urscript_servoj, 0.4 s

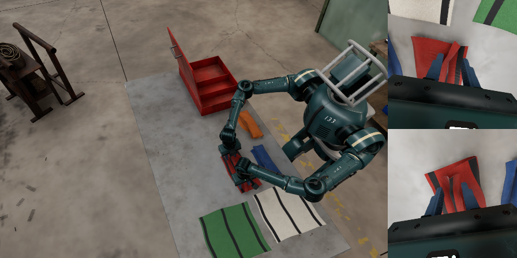R joints 85 21 -95 73 94 -87 -38, 511 -101 37, -15 0 -99, -99 0 15, 37. L joints 85 17 -95 69 94 -88 -40, 519 80 37, -15 0 -99, 99 -2 -15, 37. Torso joints 338. Base. Camera 951 616 1319, -19 -59 -78, -94 34 -3
servoj([1.4863, 0.3730, -1.6661, 1.2822, 1.6440, -1.5207, -0.6624]) # right
rq_move(169) # right
servoj([1.4770, 0.3002, -1.6494, 1.2014, 1.6397, -1.5304, -0.6897]) # left
rq_move(169) # left
set_torso([0.338])
set_base([0.000, 0.000, 0.0000])

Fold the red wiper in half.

servoj([1.5339, 0.4424, -1.6791, 1.4651, 1.5544, -1.4538, -0.5408]) # right
rq_move(162) # right
servoj([1.5294, 0.3798, -1.6721, 1.4014, 1.5632, -1.4465, -0.5640]) # left
rq_move(162) # left
set_torso([0.342])
set_base([0.000, 0.000, -0.0001])
